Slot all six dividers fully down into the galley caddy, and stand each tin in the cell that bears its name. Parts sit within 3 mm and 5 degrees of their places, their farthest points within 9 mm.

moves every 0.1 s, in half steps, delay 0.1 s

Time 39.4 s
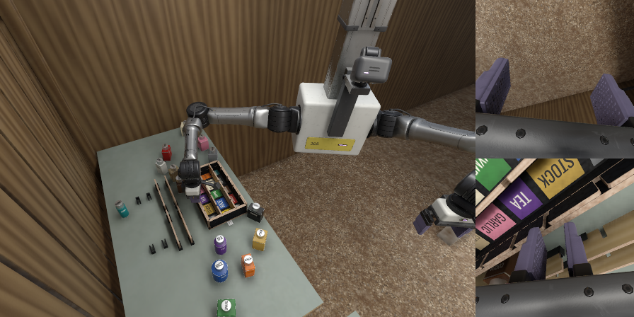C544 R452717416501600500502500400024e452663497 L639655343500600500400500508094e703623392

R485500479500460500500
R485500477500460500500
R485500479500460500500
R484500481499460502500
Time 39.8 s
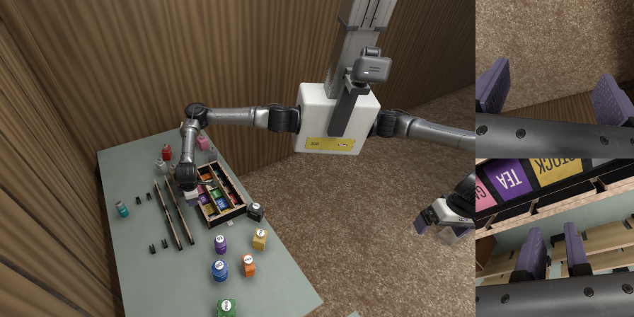C544 R449717412501600500534500406024e451661493 L639655343500600500400500508094e703623392

R484498481499462502500
R485498479500462500500
R485500477500460500500
R485500479498460499500
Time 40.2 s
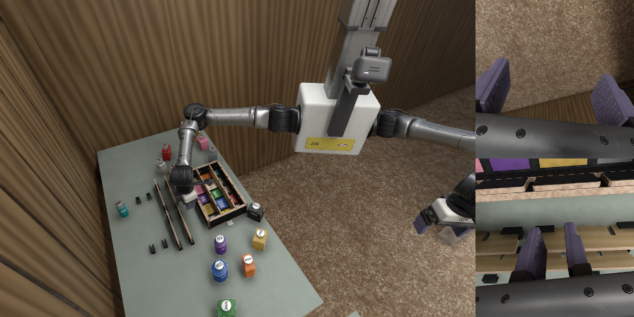C544 R446717408500600500556501417024e450659488 L639655343500600500400500508094e703623392

R485500479500460500500
R482500481500460500500
R485500479500460500500
R485500479500462500500
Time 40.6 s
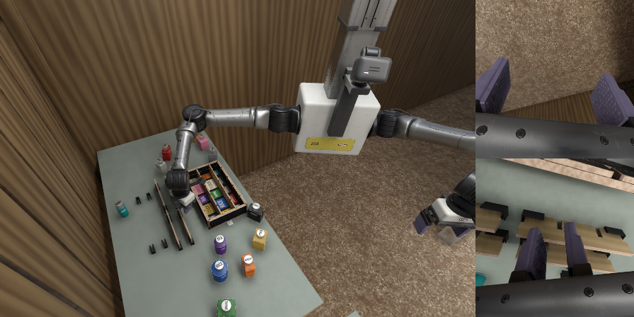C544 R442717403500600500580500440024e450658483 L639655343500600500400500508094e703623392

R485500479500462500500
R485500479500460500500
R485500479500460500500
R485500479500460500500
